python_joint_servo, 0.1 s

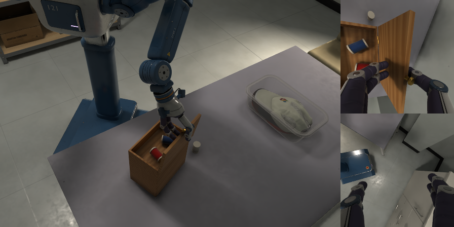R joints 172 10 102 2 -54 8, 539 -230 483, 25 18 -95, 95 -21 21, 126, tips 0 -75 146, 12 74 147, -12 74 147. L joints 154 45 99 -84 -53 -87, 550 542 313, 20 44 -88, 38 79 48, 35, tips 0 26 145, 12 -26 146, -12 -26 146. Torso joints 774. Camera 1106 563 1060, -65 -7 -76, -19 98 7
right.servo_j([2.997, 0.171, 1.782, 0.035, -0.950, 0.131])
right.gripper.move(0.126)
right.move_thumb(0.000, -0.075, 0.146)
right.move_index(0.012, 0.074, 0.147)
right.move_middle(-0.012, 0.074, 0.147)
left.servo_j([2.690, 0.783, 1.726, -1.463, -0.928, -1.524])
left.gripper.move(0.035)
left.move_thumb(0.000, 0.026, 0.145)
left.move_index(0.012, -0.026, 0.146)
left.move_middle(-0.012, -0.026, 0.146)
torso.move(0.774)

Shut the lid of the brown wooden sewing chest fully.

left.servo_j([2.710, 0.765, 1.803, -1.534, -0.939, -1.424])
left.move_thumb(0.000, 0.027, 0.146)
left.move_middle(-0.012, -0.025, 0.147)
